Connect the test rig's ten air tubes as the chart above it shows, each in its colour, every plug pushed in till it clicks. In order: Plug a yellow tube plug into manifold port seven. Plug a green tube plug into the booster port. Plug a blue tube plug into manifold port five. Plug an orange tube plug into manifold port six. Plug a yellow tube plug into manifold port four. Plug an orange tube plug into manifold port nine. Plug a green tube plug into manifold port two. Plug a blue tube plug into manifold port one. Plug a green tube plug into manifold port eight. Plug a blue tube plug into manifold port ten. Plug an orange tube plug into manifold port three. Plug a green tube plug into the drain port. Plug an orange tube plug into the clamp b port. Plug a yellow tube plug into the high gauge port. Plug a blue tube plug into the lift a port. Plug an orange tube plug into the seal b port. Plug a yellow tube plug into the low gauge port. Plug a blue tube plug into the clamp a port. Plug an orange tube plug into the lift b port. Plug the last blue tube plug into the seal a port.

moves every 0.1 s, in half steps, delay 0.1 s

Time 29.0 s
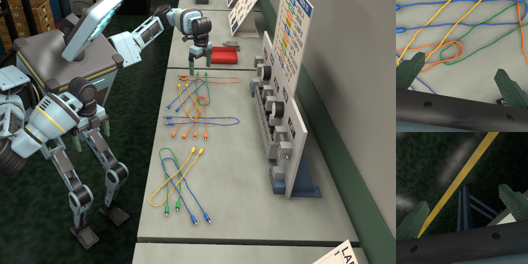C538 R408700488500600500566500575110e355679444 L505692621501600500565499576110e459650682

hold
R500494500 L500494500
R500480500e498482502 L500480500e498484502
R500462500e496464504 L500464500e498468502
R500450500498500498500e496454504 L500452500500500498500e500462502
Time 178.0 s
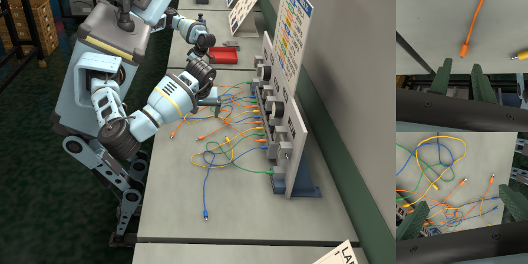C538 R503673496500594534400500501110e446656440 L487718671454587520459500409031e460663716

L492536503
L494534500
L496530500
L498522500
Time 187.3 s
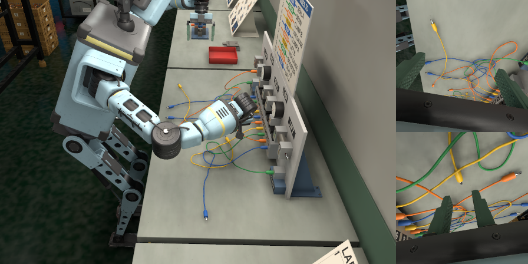C538 R536712527487587548404500474031e477676463 L505672664500594466600500499110e445648723

R495530518
R496542522500498500495
R495544520500496500500
R497542512e500512506
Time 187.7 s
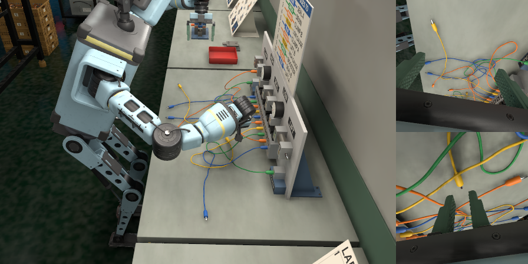C538 R535718530486587548404499472022e478679465 L505672664500594466600500499110e445648723

R500536502
R504528496
R502520494
R500514496500500500478
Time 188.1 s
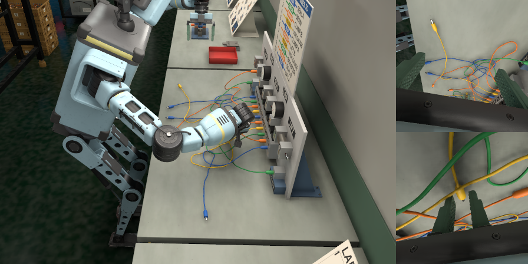C538 R535726531485587548404500471022e478681466 L505672664500594466600500499110e445648723

R502508498
R502502500
hold
R500500502
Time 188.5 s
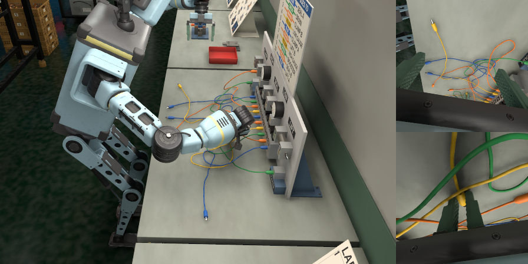C538 R535728530485587548404500471012e477682466 L505672664500594466600500499110e445648723

R497496510
R492490523
R488482535
R487478541
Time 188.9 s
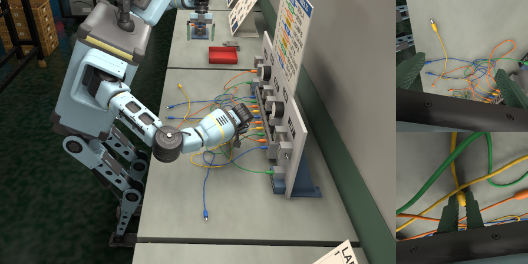C538 R534727534485587548404500471012e478682467 L505672664500594466600500499110e445648723

R485478545
R485478545502500500500
R487474547
R491472547e519488517
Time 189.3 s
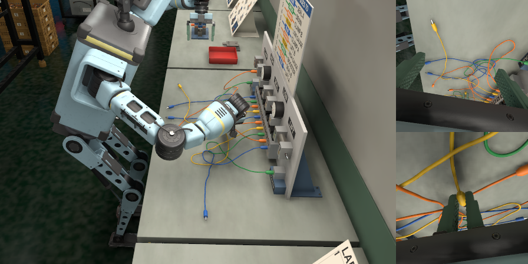C538 R531722544485586548404500471012e480682469 L505672664500594466600500499110e445648723

R493470547500502500500
R495468546500506500500
R501462548500520500500
R507456548500536500500
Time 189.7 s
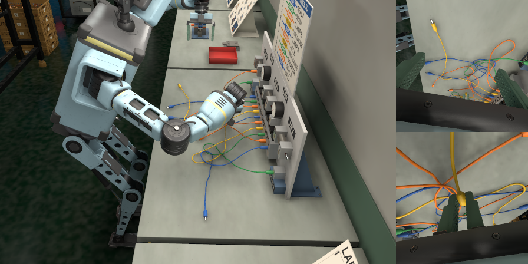C538 R530715554487586549403500475012e484680473 L505672664500594466600500499110e445649723

R515446547500558500500
R523442546500574500500
R525440542502582500500
R525442540502582500500
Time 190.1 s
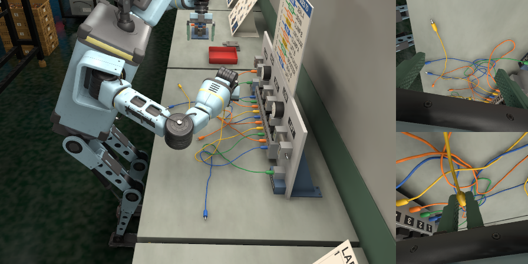C538 R534703564511587549402500521012e487676476 L505672664500594466600500499110e446649723

R525442538500584502500
R525442536500586502500
R527442536500586500500 L500500500
R529444534500586500500
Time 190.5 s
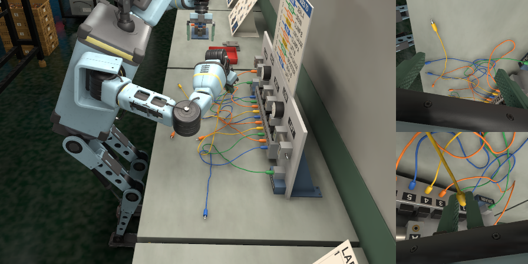C538 R540691572538587533434500575012e493668484 L505672664500594466600500499110e446649723

R536454531500578500500
R546472527500564500500
R558492520502550500500
R565506513502536500500
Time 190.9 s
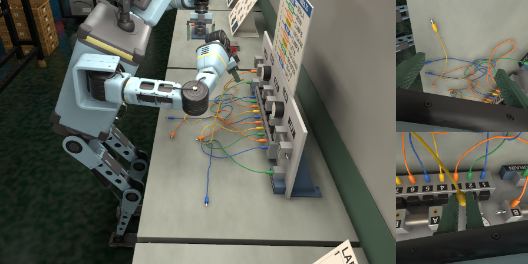C538 R549682579549587509482500598012e500660503 L505672664500594466600500499110e446649723

R561514510500524500500
R551514506500514498500
R534510506500508498500
R516506503500504500500
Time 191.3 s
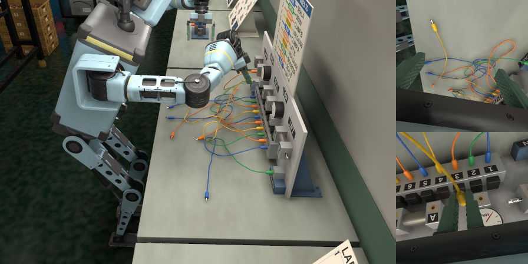C538 R561685581550587500499500600012e501659514 L505672664500594466600500499110e446649723

R506502502500502500500
hold
hold
hold
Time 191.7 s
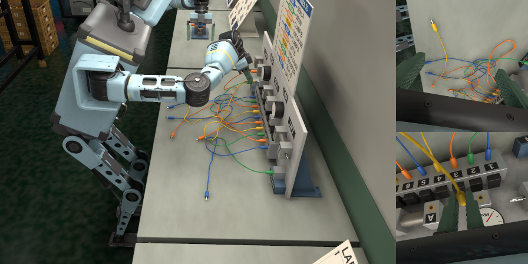C538 R562685581550587500501500600012e501659516 L505672664500594466600500499110e446649723

hold
R502504506
R503510514
R506514524
R508516528
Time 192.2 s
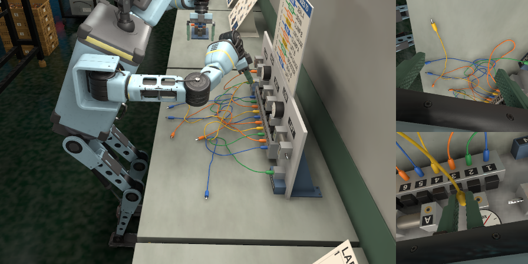C538 R563686583550587500501500600012e501659517 L505672664500594466600500499110e446649723

R506516526
R505512520
R507508514
R509504507500502502500
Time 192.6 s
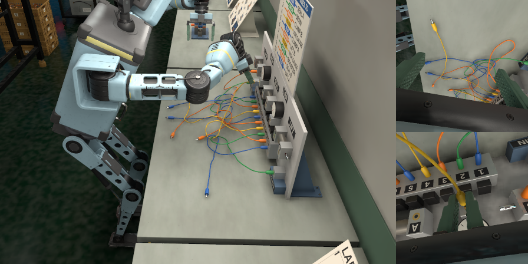C538 R564689588550587500501500600012e501660523 L505672664500594466600500499110e446649723

R510502503
R512500501500500500500
R512500499e500490504
R514498499
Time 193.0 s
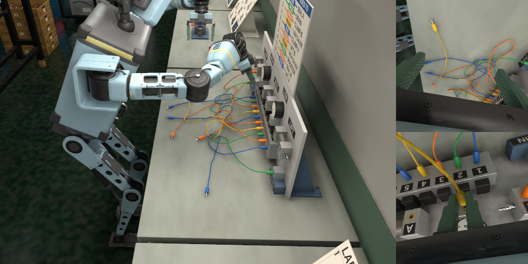C538 R567690589549587499501500600012e501660526 L505672664500594466600500499110e446649723

R516500501
R518500501
R520500501
R522500498
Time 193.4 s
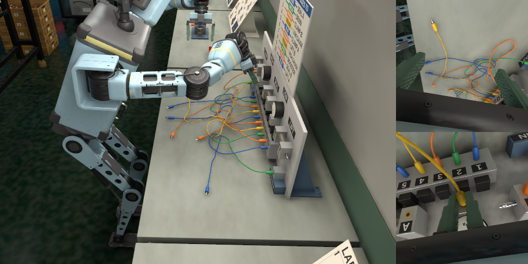C538 R569690589548587499502500600012e501658527 L505672664500594466600500499110e445648723

R520502499
hold
R506500500
R498500498
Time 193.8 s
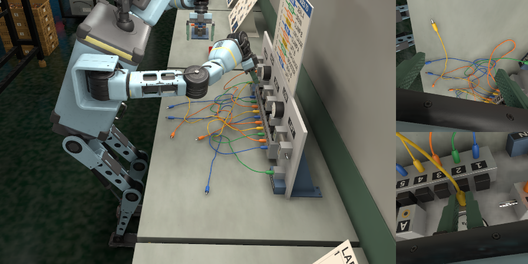C538 R570690589548588499501500600012e500658529 L504672664500594466600500499110e445648723

R496500498
hold
hold
R498498500500500500500
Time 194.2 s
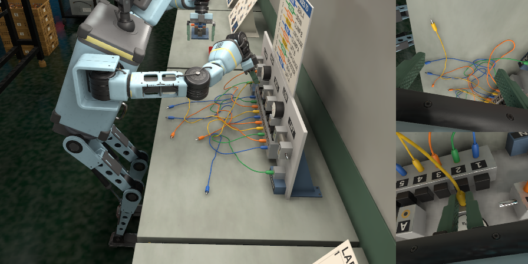C538 R570690589550587500501500600012e501659527 L505672664500594466600500499110e445648723

hold
hold
hold
R500500500
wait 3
R498500500500500500516
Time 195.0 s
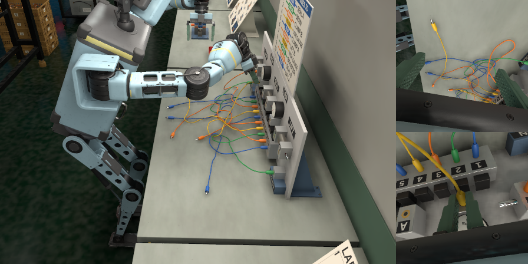C538 R570690589550587500501500600012e501659527 L505672664500594466600500499110e445648723

hold
R500500500
hold
hold
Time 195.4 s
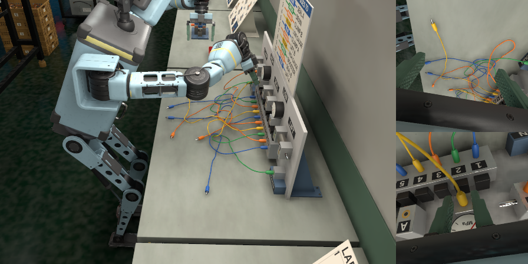C538 R570690589550587500501500600028e501659527 L505672664500594466600500499110e445648723

R492492499
R482482495500502500500
R467472480500510500500
R451468461500520502500
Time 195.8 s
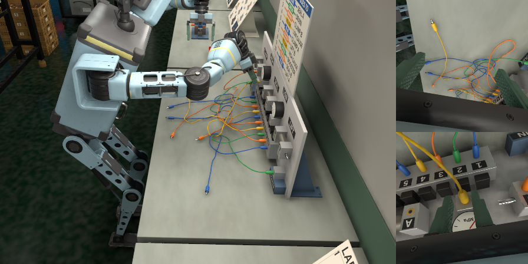C538 R567687588550587499503500600028e501658526 L505672664500594466600500499110e445648723

R439468434500534502500
R433474411500546500500e499486432
R430482397500554500500e494456420
R430486391498558502503e488434421
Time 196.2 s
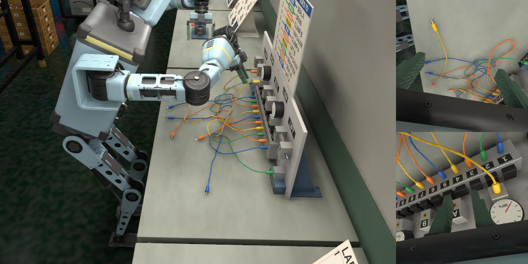C538 R554681573548587486530499595028e501656514 L505672664500594466600500499110e445648723

R432492389498558502500e480426421
R436502388498554502500e472428420
R446514388500550502500e466432420
R456530385500546502500e459438425 Le500500500
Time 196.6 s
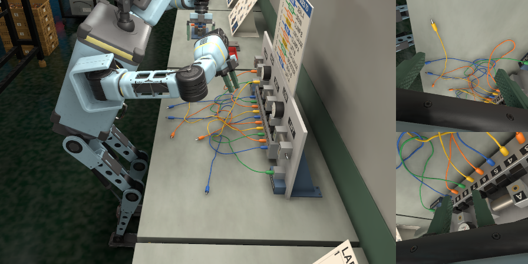C538 R539680549539586467565499576031e497642497 L505672664500594466600500499110e445648723

R464540384498542502500e455444429
R468546384500538502500e459476433
R470548388500538502500e463506428
R470550388500536502500e463524428
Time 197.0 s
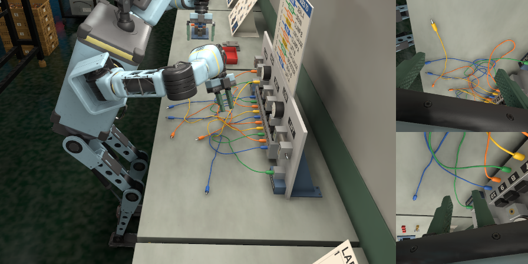C538 R531689524526587458585499552031e488631480 L505672664500594466600500499110e445649723

R470550388500536500500
R468552388500536500500
R470548390500536500500
R470550390498538500500e450528441
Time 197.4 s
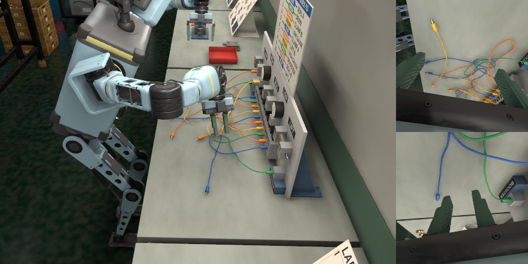C538 R524700500514587452596500527031e478638464 L505672664500594466600500499110e445649723

R470548390498538500500e448526448
R470548392500536500500e444528450
R470548396500534500500
R473542404500532500500
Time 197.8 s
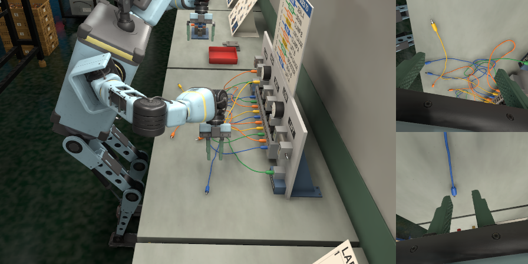C538 R517711476500587450600500499031e467645452 L505672664500594466600500499110e445649723

R478534423500524500500
R486522451498516500500
R494512474498510500500
R497504490
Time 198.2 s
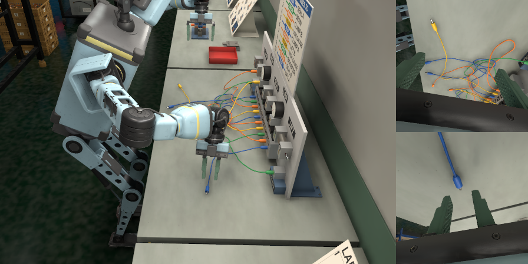C538 R513718461491586451598500482031e458650446 L505672664500594466600500499110e445649723

hold
hold
R500502500
R500508500500498500500
R498516498
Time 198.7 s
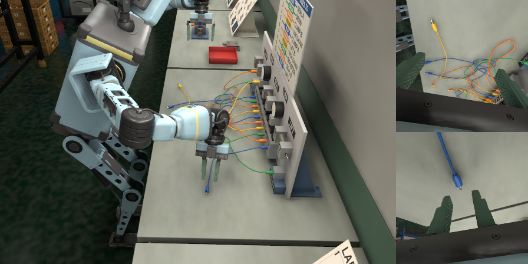C538 R513718460491586451598500481031e458650446 L505672664500594466600500499110e445649723

R494526494500496500500
R494536494e498506498
R496536496e504504502
R500528500500498500500
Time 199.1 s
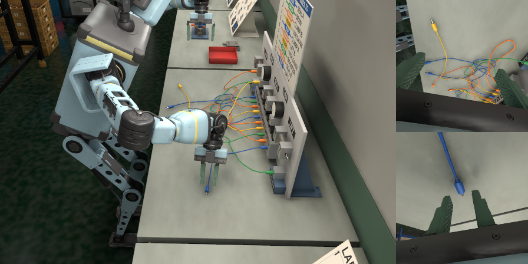C538 R512724460492586450599500483031e458652445 L505672664500594466600500499110e445649723

R500520500
R500514500502500500468
hold
R500502500500500500500
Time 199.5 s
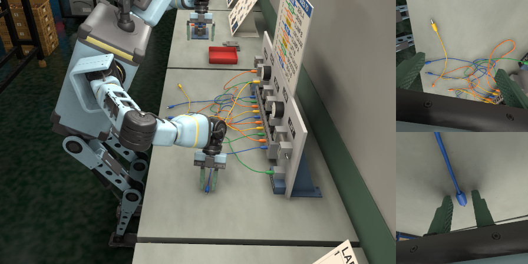C538 R512728459492587451599500484023e458653446 L505672664500594466600500499110e446649723

hold
R500496500
R500480502500498500500
R504462502500494500500
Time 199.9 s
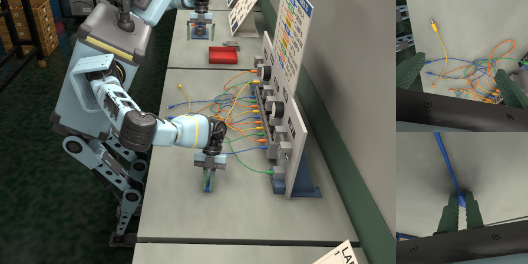C538 R512728459492587451599500484012e458653446 L505672664500594466600500499110e446649723

R510442505500486500500
R521430509500474500500
R535424518500454500500e490472497
R548424525498436500500e490472497
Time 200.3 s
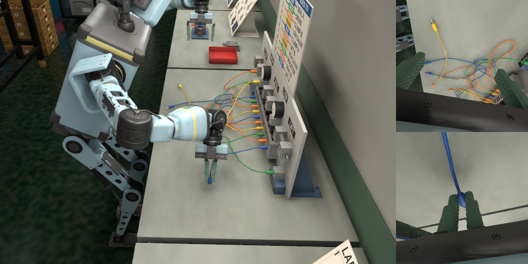C538 R514717461498587450600500496012e456650444 L505672664500594466600500499110e446649723

R556424532498422500500e488474499
R563426536500414500500
R565424539500410500500
R565426541500408502500
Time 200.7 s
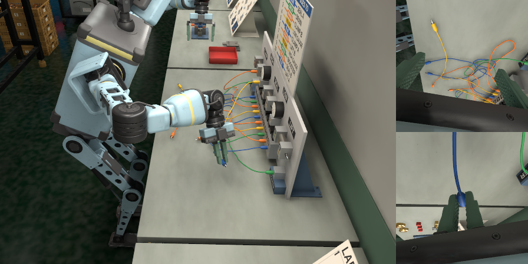C538 R526700467525587457587500550012e453644444 L505672664500594466600500499110e445649723

R565432541500412502500e494482500
R565440539500418500500e502484504
R567458533500430498500e517488511
R570478527500446500500e531490518
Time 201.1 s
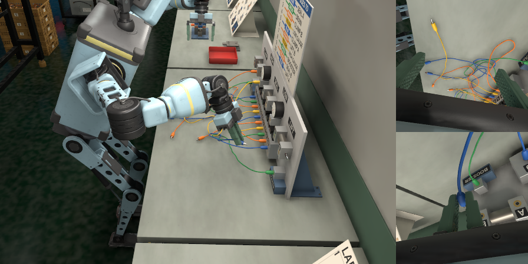C538 R541685476546587481538500592012e452641444 L505672664500594466600500499110e445648723

R572498519500462500500e540490523
R569512515500472500500
R557516510500482498500
R541514507500488498500
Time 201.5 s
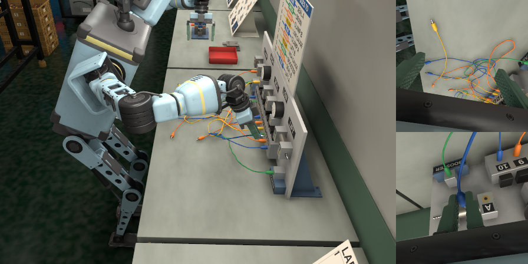C538 R556683481549587497507500600012e461639449 L505672664500594466600500499110e445648723

R522506504
R510504501500498500500
hold
hold
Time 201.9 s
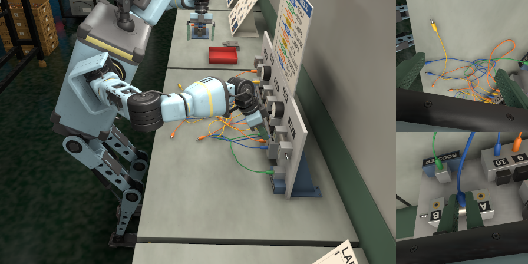C538 R562685482550586500501500600012e465640451 L505672664500594466600500499110e445648723

hold
hold
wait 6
R501504508
R501508516498500502500
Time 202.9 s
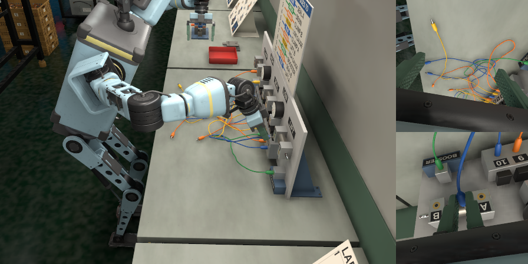C538 R562685482550586500501500600012e465640451 L505672664500594466600500499110e445648723

R502514524498500504500
R502516528500500504500
R502516526500500504500
R504512522
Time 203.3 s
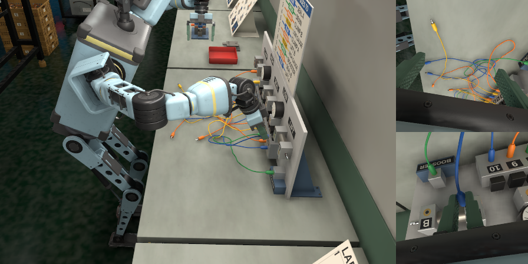C538 R563688487548588499501500600012e467640453 L505672664500594466600500499110e445648723

R505508516
R507504510
R510502503
R512500501
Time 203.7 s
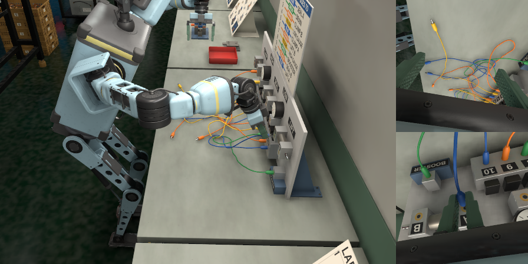C538 R564690490547588499501500600012e470640455 L505672664500594466600500499110e445648723

R512500499
R512500499
R516500501e511494511
R520500501
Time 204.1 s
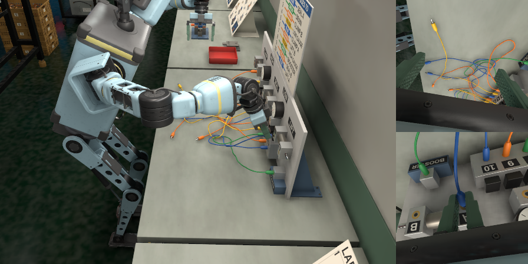C538 R566690489547588499501500600012e472640457 L505672664500594466600500499110e445648723

R520500501
R520500501
R520500501
R514500501
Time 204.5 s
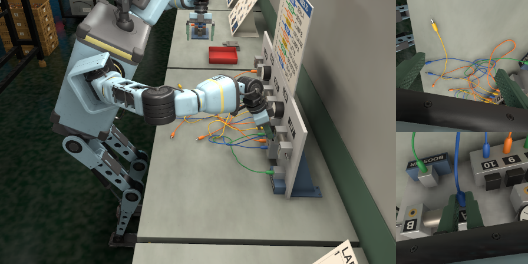C538 R569690489546589499501500600012e474640459 L504672664500594466600500499110e445648723

R504500502
R496500500
hold
R496500502
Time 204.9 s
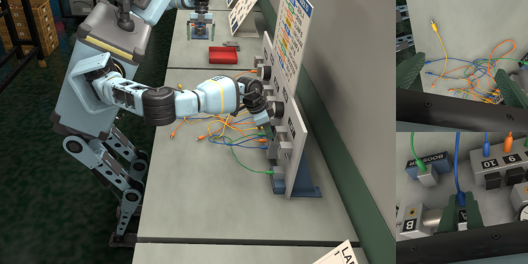C538 R569690489547588499501501600012e473640458 L505672664500594466600500499110e445648723

hold
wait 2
R500500500500500500500
hold
hold
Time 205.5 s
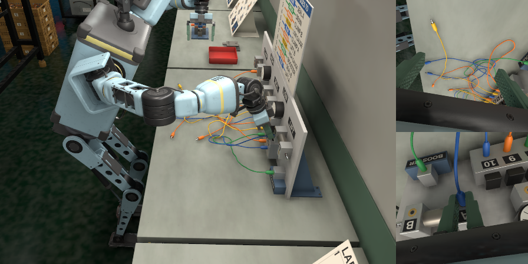C538 R569690489548588499502501600012e473640458 L505672664500594466600500499110e445648723

hold
R498500500500500500516
hold
hold
hold
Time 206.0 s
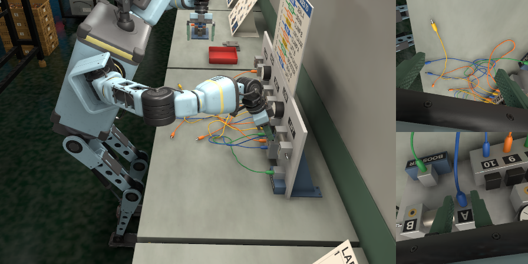C538 R568690490548588499502501600028e473640458 L505672664500594466600500499110e445648723

R500498500
R492490501500498502500
R478480504500494502500
R463472509500478500500
R451466518500458500500
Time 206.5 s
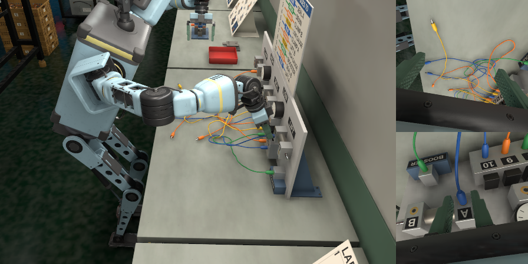C538 R566688490547588500500501600028e472639457 L505672664500594466600500499110e445648723

R442470526502436500500
R436480537502416502500e462510471
R435486541500404502500e472508480
R435486541500400500500
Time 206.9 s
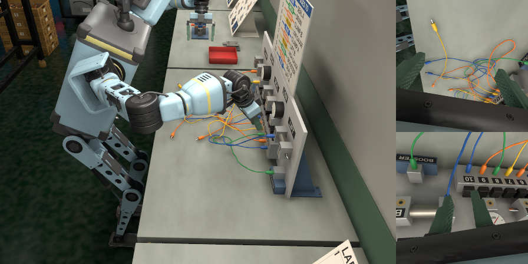C538 R554682495542588521455500589028e463641450 L505672664500594466600500499110e445648723

R433492541502400500500
R433494539502398502500
R435506541502398502500e523510512
R439522544502398502503e534506522
